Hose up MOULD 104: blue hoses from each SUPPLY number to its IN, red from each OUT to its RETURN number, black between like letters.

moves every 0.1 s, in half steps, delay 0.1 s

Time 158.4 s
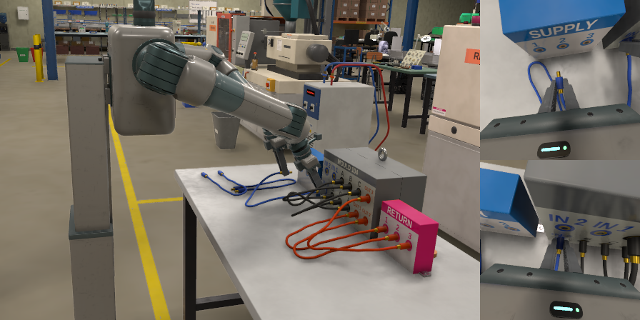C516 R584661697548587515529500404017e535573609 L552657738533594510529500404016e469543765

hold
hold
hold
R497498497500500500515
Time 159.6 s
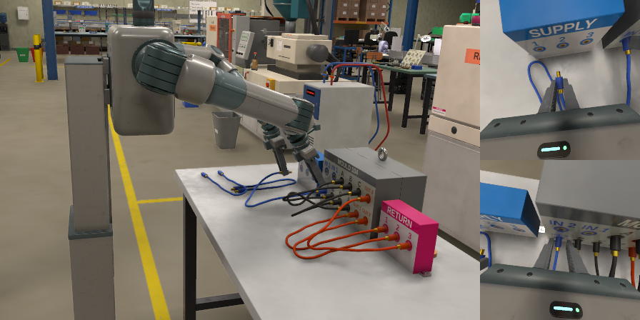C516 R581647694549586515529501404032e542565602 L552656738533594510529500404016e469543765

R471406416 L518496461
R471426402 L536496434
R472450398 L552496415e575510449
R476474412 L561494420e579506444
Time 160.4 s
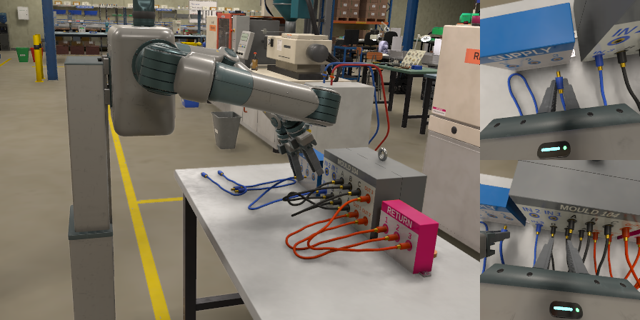C516 R574633671548586515529501404032e553556579 L566656721533594510529500404016e484545754

L502498499
hold
hold
L515498500
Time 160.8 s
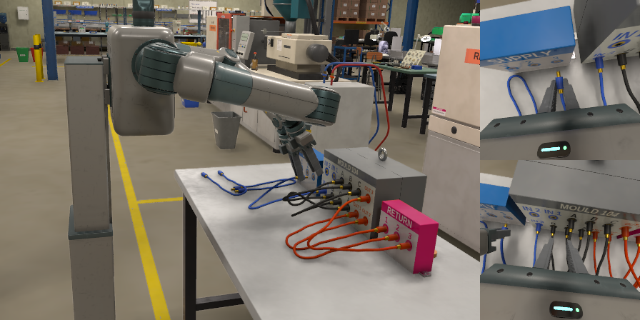C516 R574633671548586515529500404032e553556579 L566656721533594510529500404017e485545753

L528498504
L531498507
L526496505
L520496504500500500500
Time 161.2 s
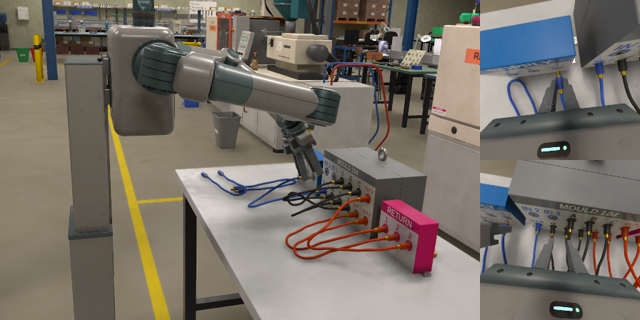C516 R574633671548586515528500404032e553556579 L571656723533594510529500404017e487545751

L518496503
L524496505
L531496507
L541498510
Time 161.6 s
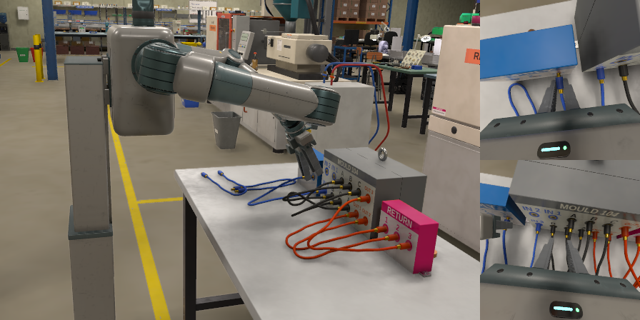C516 R574632671548586515529500404032e553556579 L574656724532594510529500404017e489546750

L547498512
L549498512
hold
R504504499500500500500 L525496505
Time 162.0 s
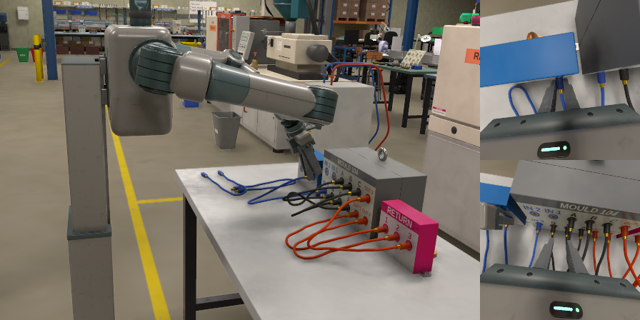C516 R573632671549586515529500404032e553556579 L576656724530595509529500404017e491547747

L510496501
L501496498
L493496496
L493496494
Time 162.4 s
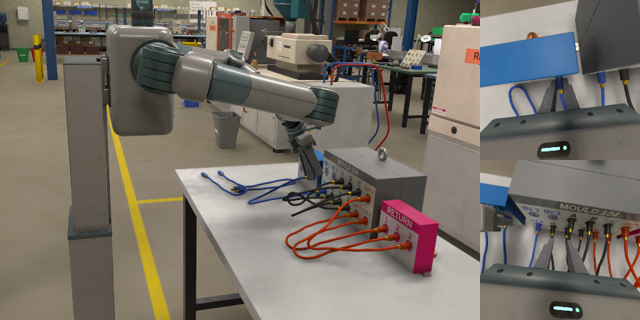C516 R575633671548586514528500404032e553556579 L576656724532594510529500404017e490546749

hold
R495494496
hold
hold
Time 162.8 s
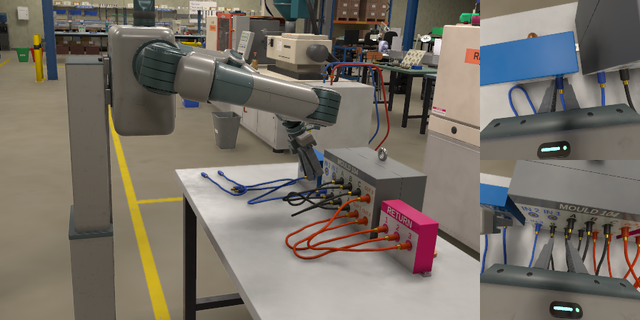C516 R574633671548586515528500404032e553556578 L576656724532594510529500404017e490546749

hold
R483496493500492500500 L497496495500500500515
R464496489499482502500 L499494496
R428498481498466506500 L499486496
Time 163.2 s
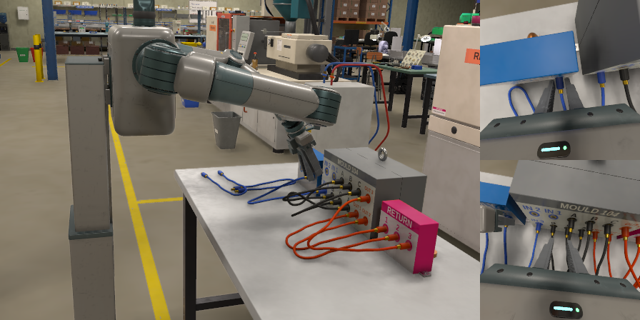C516 R571633670547587517535500406032e553556577 L576656724532594510529500404032e490546749

R399502476495452509500 L498472499
R375508471493440510500e510492451 L482456503500494500500
R363512470492432512500e508488459 L462446510500486500500e480462525
R355514468490430512500e508488465 L427452522500470500500
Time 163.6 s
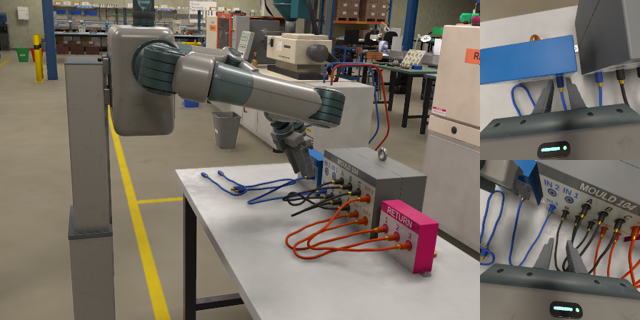C516 R553634666536589527561500421032e555555570 L574650725532594511532500405032e487542752

R353516467490428512497e505488476 L396466536500454500500
R351518466488428511497e503490490 L369488549500442500500
R353518467487428509500e501490504 L356502557500434500500
R353518467486428506500e501490519 L351512560500430500500
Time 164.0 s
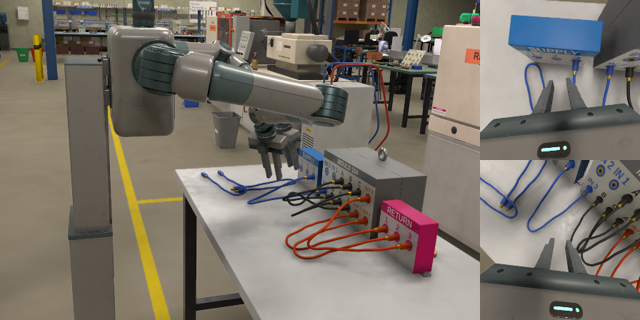C516 R528637661518593533588500453029e555553567 L554647732528594520559500420032e476539761

R353518467486430506500e499490533 L349516560499428502500
R360518467486432506500e495492544 L348520562499428502500
R370516468486436504500e493492552 L348520562499428502500
R395512473489448503500e492494550 L349520560502430501500
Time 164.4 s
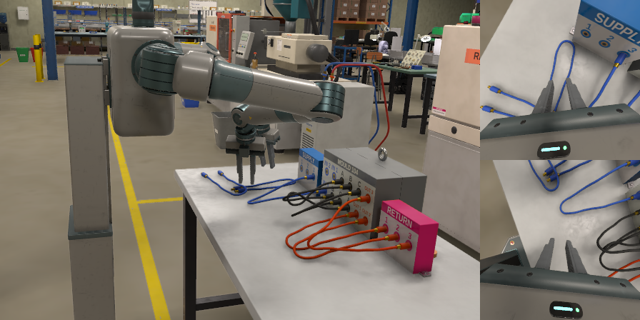C516 R502640655501596528600500497029e555552574 L524651745515594530590499456032e460541769

R423508479491462502500e494492540 L349522560502430501497
R458504488496480501500 L349520560502430501497
L349520560499428502500
L349520560499428502500
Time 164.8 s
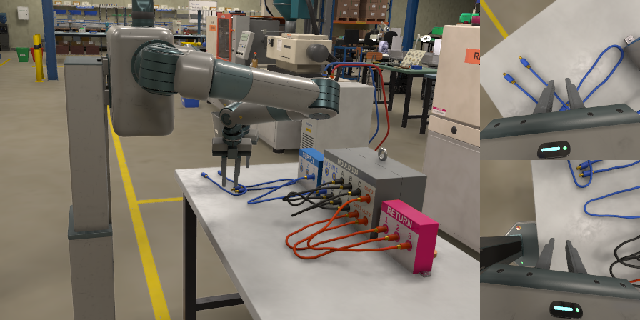C516 R494641654498597526600500509029e554551580 L502654754503594534600500492029e443544775

R497498497 L349520560499428502500
L354520557502432501500
L363518553502436501500
L391514543502450501500
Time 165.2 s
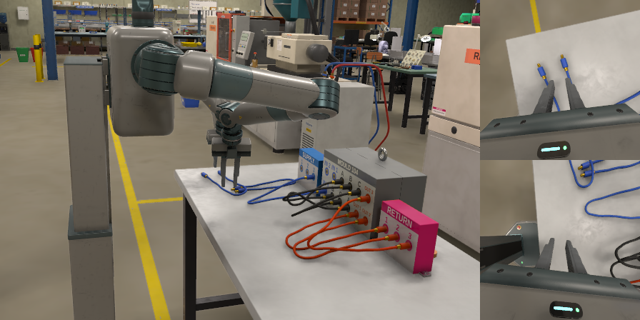C516 R494641654497597526600500509029e554551580 L477658765489594532594500533029e424545778

L422508531500464500500
L456504514500480500500
L480500504
hold
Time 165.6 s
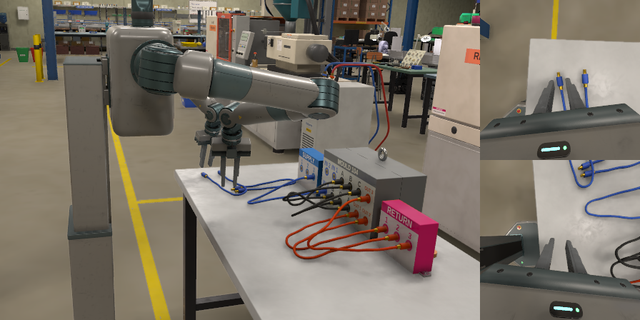C516 R494641654497597526600500509029e554551580 L466660769484594530588500548029e416544778

hold
hold
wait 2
L498512499500498500500e517504499
L498528501499496502503e530508498
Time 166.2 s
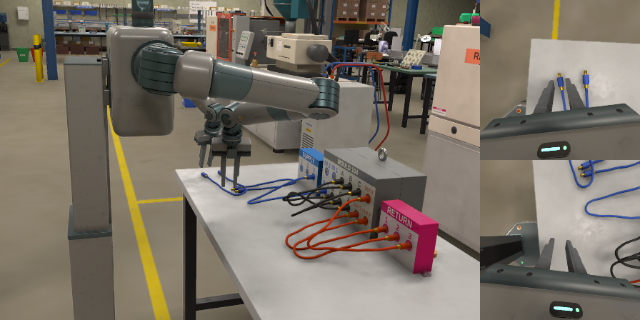C516 R494641654497597526600500509029e554551580 L466660769484594530588500548029e417544778

L498546501
L498556501502498501500
L498550501
L496538499
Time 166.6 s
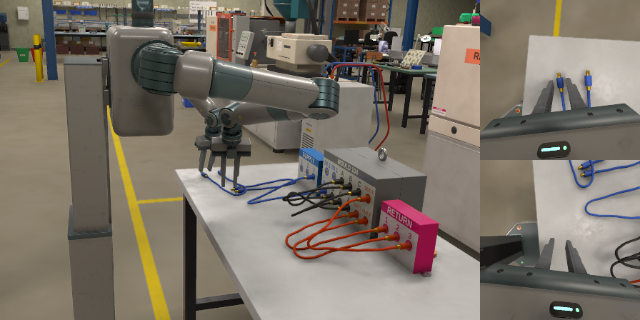C516 R494641654497597526600500509029e554551580 L466668770482594530587501550032e422548778

L497520497
hold
R499498498
hold
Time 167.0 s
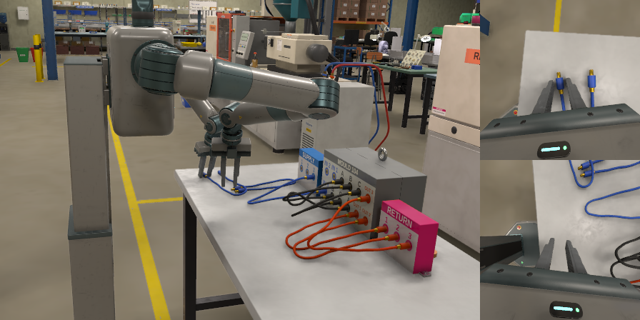C516 R494641654497597526600500509029e554551580 L466672770483594530587500550032e424549777

L501498498500500500468
hold
hold
hold
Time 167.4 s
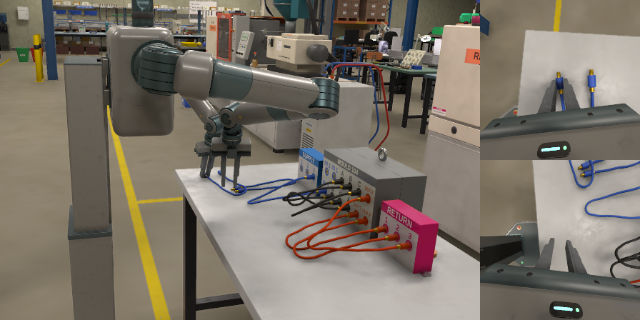C516 R494641654497597526600500509029e554551580 L466672770483594530587500550017e424549777

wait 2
L499486498
L499472498
L502446499
L506420500
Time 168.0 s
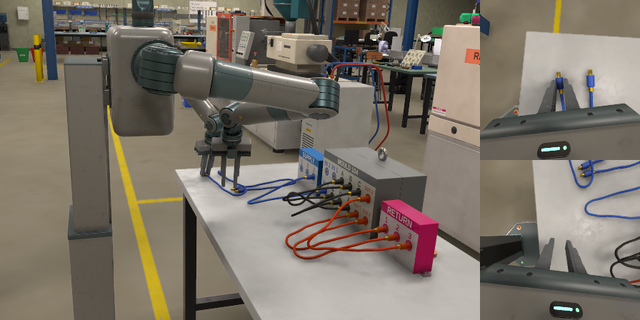C516 R494641654497597526600500509029e554551580 L466667770483594530587500550017e422547778

L512390501500502500500
L518368501500506500500
L526354504500514500500
L530350505501524502500
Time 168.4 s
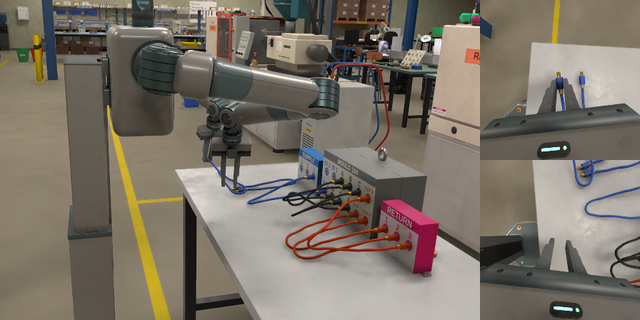C516 R494641654497597526600500509029e554551580 L470645770485594530589500545017e413541778

L532348505501534502500
L534346506501544502500
L536346506500550500500
L536346506500552500500
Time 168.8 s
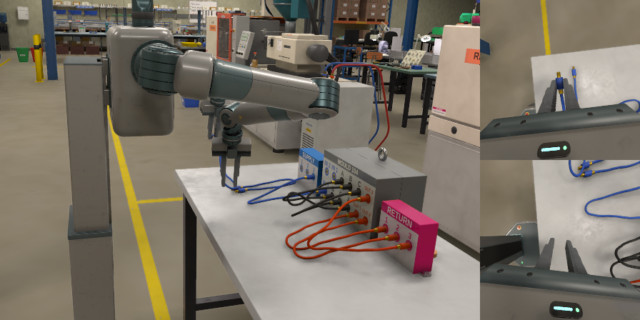C516 R494641654497597526600500509029e554551580 L476622772491594533597500525017e405536778

L536346506500552500500
L536346504502552501500
L536346504502552501500
L536346504502552501500
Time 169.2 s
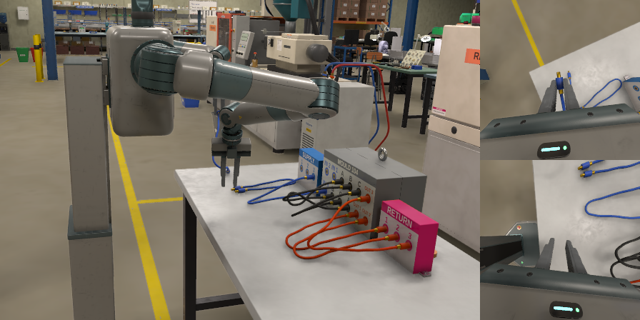C516 R494641654497597526600500509029e554551580 L482595773502594535600500493017e400532777

Re502500501 L536346506500552500500e508470500
L536348506500552500500
L538342505500554500500
L541334504500556500500
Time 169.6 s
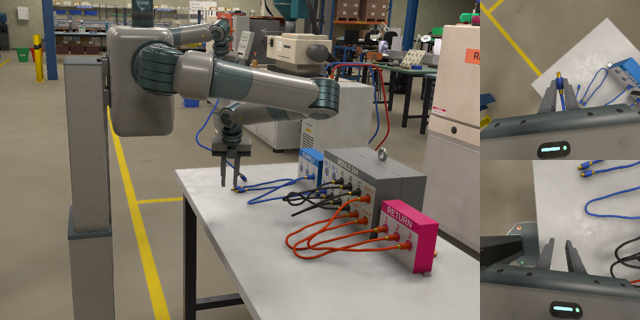C516 R494641654497597526600500509029e554551580 L489566775514594531591500459017e401527777

L538346497502554501500
L539352487502556501500
L543362467502560501500
L546374445501562498500
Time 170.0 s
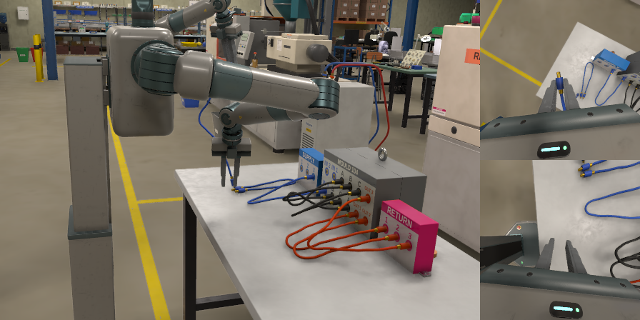C516 R494641654497597526600500509029e554551580 L496544773523594526576500434017e409520777

L550398417503564497500e552448494
L551422392504564495500e548452493
L551450371505562491500e544458492
L548472358506558487500e540468493
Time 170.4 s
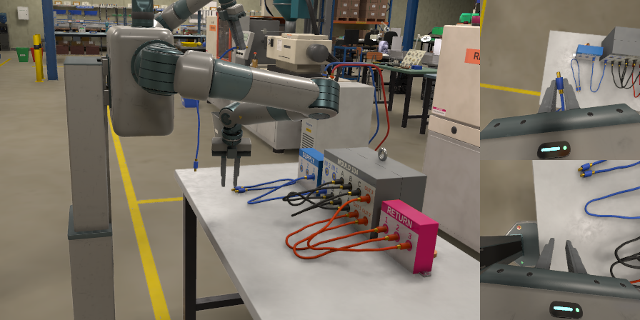C516 R494641654497597526600500509029e554551580 L506529754535592517542501409017e417511776

L546492353504556487500
L544506352502556486500
L541528356500558487500
L538548363498560487500
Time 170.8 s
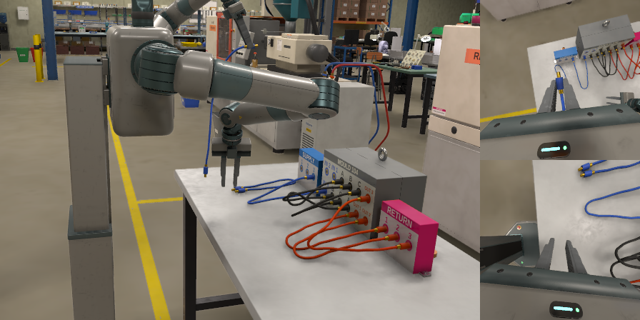C516 R494641654497597526600500509029e554551580 L514531730547588505509501400017e424508775

L534574379498562487500e513528506
L529596396496562486500
L521618416496558486500
L515634434494554486500
